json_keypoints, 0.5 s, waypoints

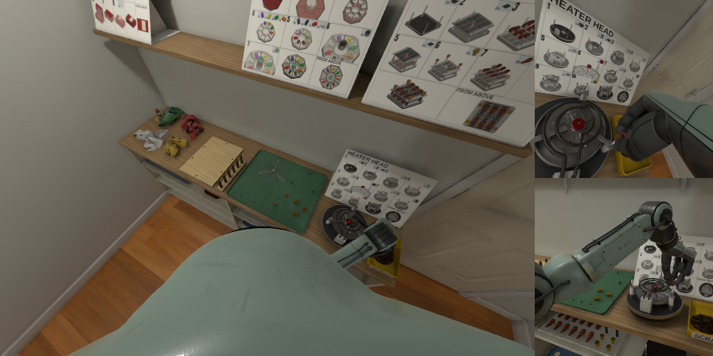R 287 -465 1036, 1 0 -100, 36 -93 0, 5, tips 20 44 148, 31 69 150, 8 68 149, -13 52 68. Base. Camera 101 -8 1807, 56 -5 -83, -10 -100 0
{"arm": {"points": [286.1, -465.6, 1155.5, 282.5, -453.2, 1035.6, 291.7, -476.9, 1035.5], "thumb": [19.5, 43.8, 148.3], "index": [30.5, 68.5, 150.2], "middle": [7.5, 68.3, 149.3], "ring": [-13.3, 52.0, 67.6]}, "base": [0.0, 0.0, 0.000]}

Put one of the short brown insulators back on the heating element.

{"arm": {"points": [284.5, -467.8, 1154.4, 281.1, -458.7, 1034.4, 288.3, -477.4, 1034.5], "thumb": [20.6, 55.4, 144.3], "index": [29.1, 61.6, 147.9], "middle": [7.4, 62.9, 146.9], "ring": [-13.3, 52.0, 67.7]}, "base": [0.2, 0.1, 0.000]}
